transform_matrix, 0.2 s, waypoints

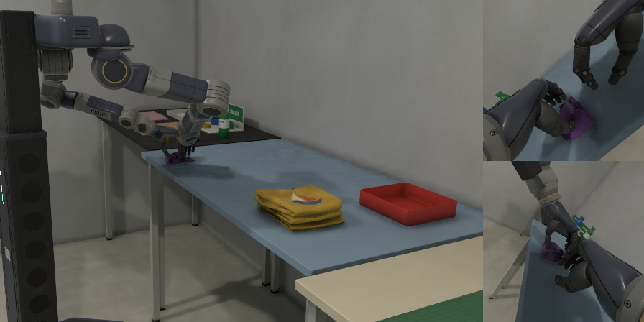R 511 106 48, 21 36 -91, 46 78 42, 20, tips 15 29 124, 21 64 125, 4 65 125, -13 65 122, -28 67 109. L 549 200 39, 36 -15 -92, -85 35 -39, 50, tips 15 -15 125, 21 -79 125, 4 -80 126, -13 -79 122, -28 -82 109. Base. Camera -599 -1622 564, 61 75 -25, 78 -63 2
right matrix: -0.860 0.464 0.212 0.511 0.510 0.780 0.363 0.106 0.003 0.421 -0.907 0.048; gripper: 0.020; thumb: 0.015 0.029 0.124; index: 0.021 0.064 0.125; middle: 0.004 0.065 0.125; ring: -0.013 0.065 0.122; little: -0.028 0.067 0.109
left matrix: -0.384 -0.852 0.357 0.549 -0.923 0.353 -0.151 0.200 0.003 -0.387 -0.922 0.039; gripper: 0.050; thumb: 0.015 -0.015 0.125; index: 0.021 -0.079 0.125; middle: 0.004 -0.080 0.126; ring: -0.013 -0.079 0.122; little: -0.028 -0.082 0.109
base: 0.000 0.000 0.000

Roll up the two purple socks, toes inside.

right matrix: -0.860 0.464 0.213 0.511 0.511 0.780 0.362 0.106 0.002 0.420 -0.907 0.048; index: 0.021 0.065 0.126; middle: 0.004 0.065 0.126; ring: -0.013 0.065 0.121; little: -0.028 0.066 0.110
left matrix: -0.376 -0.803 0.462 0.548 -0.927 0.326 -0.188 0.201 0.001 -0.499 -0.866 0.042; gripper: 0.052; thumb: 0.016 -0.012 0.124; ring: -0.013 -0.080 0.122
